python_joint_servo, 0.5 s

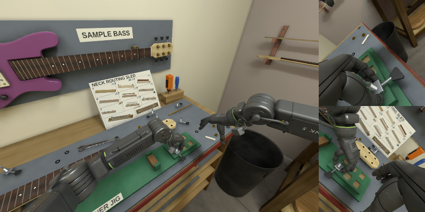R joints 113 73 -111 120 -93 51 -164, 481 -242 184, 0 0 -100, 83 56 0, 81, tips 13 -10 103, 18 89 104, 3 90 105, -11 90 102, -24 88 86. L joints 56 7 -65 84 52 -67 6, 514 -119 50, -4 -2 -100, -51 86 1, 24, tips 12 -20 105, 19 -56 106, 5 -56 105, -8 -36 47, -18 -35 42. Torso joints 777. Base. Head -4 34. Camera 142 -8 565, 82 -6 -56, -7 -100 0
right.servo_j([1.974, 1.268, -1.945, 2.099, -1.631, 0.892, -2.870])
right.gripper.move(0.081)
right.move_thumb(0.013, -0.010, 0.103)
right.move_index(0.018, 0.089, 0.104)
right.move_middle(0.003, 0.090, 0.105)
right.move_ring(-0.011, 0.090, 0.102)
right.move_little(-0.024, 0.088, 0.086)
left.servo_j([0.986, 0.127, -1.127, 1.459, 0.913, -1.164, 0.108])
left.gripper.move(0.024)
left.move_thumb(0.012, -0.020, 0.105)
left.move_index(0.019, -0.056, 0.106)
left.move_middle(0.005, -0.056, 0.105)
left.move_ring(-0.008, -0.036, 0.047)
left.move_little(-0.018, -0.035, 0.042)
torso.move(0.777)
base.move(0.000, 0.000, 0.000)
head.move(-0.073, 0.596)

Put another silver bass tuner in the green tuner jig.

left.servo_j([1.116, 0.155, -1.194, 1.496, 1.016, -1.170, 0.186])
left.gripper.move(0.034)
left.move_thumb(0.012, -0.016, 0.105)
left.move_index(0.020, -0.062, 0.106)
left.move_middle(0.005, -0.062, 0.105)
left.move_ring(-0.008, -0.034, 0.054)
left.move_little(-0.017, -0.033, 0.048)
